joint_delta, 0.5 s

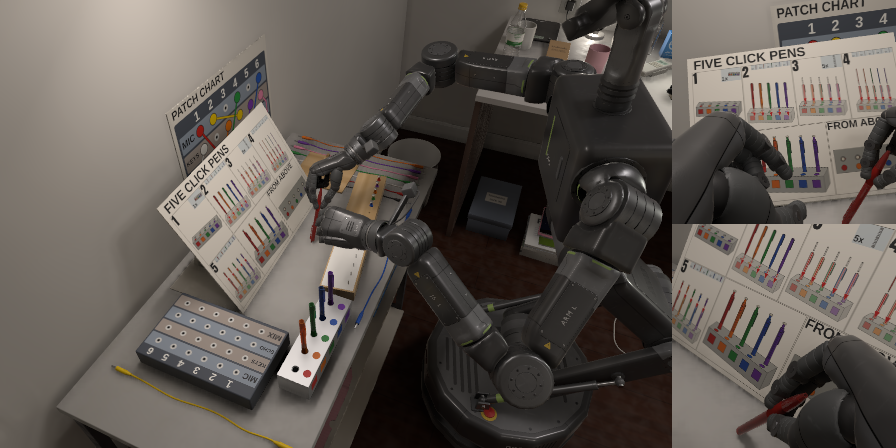R joints 90 28 -96 93 39 -42 94, 604 20 875, 13 48 -87, 98 5 18, 0, tips 14 39 124, 25 55 126, 6 53 125, -10 42 58, -22 42 53. L joints 35 40 -21 117 44 -53 45, 554 156 942, 33 -57 -75, -92 -1 -40, 11, tips 15 -28 124, 16 -65 126, 7 -43 74, -10 -40 66, -22 -39 59. Torso joints 228. Base. Camera 441 916 1695, 10 -71 -70, -99 -14 0

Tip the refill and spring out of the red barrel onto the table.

R517495508505523485490500t502508498i498493498m500498499r500499500l501499501 L500500500500500500500501t500500500i500500500m500500500r500500499l500500500 B500500500
